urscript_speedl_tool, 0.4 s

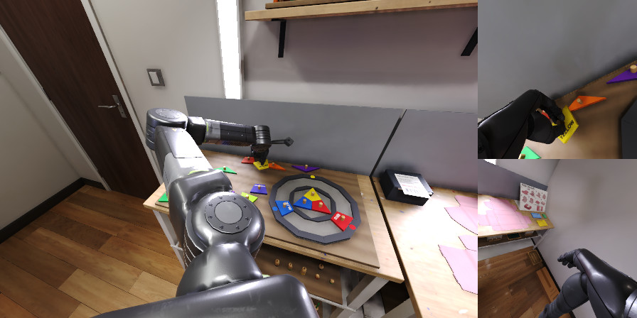R 366 31 -411, 0 100 0, 98 0 19, 96, tips 15 -12 123, 21 106 124, 4 106 125, -13 107 122, -28 104 102. L 83 496 655, -1 100 7, -10 7 -99, 4, tips 15 -36 125, 23 -54 125, 6 -57 126, -10 -41 63, -21 -39 57. Base. Head 79 36. Camera 583, -3 59 81, 100 5 0

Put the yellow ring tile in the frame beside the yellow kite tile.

speedl(in_tool([0.000, 0.000, 0.000, 0.00, 0.00, 0.00]), a=5) # right
rq_move(0) # right
set_thumb([0.000, 0.000, 0.000]) # right
set_index([0.000, 0.000, 0.000]) # right
set_middle([0.000, 0.000, 0.000]) # right
set_ring([0.000, 0.000, 0.000]) # right
set_little([0.000, 0.000, 0.000]) # right
speedl(in_tool([0.221, 0.063, -0.007, 0.06, 0.02, 0.49]), a=5) # left
rq_move(255) # left
set_thumb([0.000, 0.000, 0.000]) # left
set_index([0.000, 0.000, 0.000]) # left
set_middle([0.000, 0.000, 0.000]) # left
set_ring([0.000, 0.000, 0.000]) # left
set_little([0.000, 0.000, 0.000]) # left
set_base([0.000, 0.000, 0.000])
set_head([0.00, 0.00])
